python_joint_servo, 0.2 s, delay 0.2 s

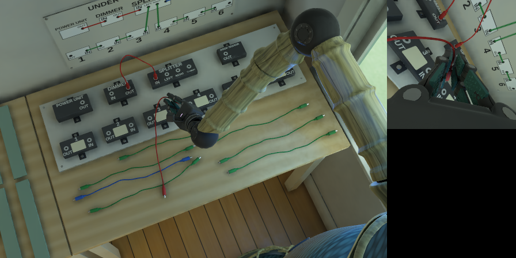R joints 102 9 34 105 19 65 103, 815 -1 108, 85 0 -52, 32 -80 51, 11. Torso joints 778. Camera 224 287 1571, 30 -19 -94, -53 -85 0
arm.servo_j([1.776, 0.151, 0.600, 1.827, 0.327, 1.132, 1.802])
arm.gripper.move(0.011)
torso.move(0.778)

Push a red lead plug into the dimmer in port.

arm.servo_j([1.587, 0.179, 0.728, 1.579, -0.164, 1.105, 2.164])
arm.gripper.move(0.000)
torso.move(0.776)
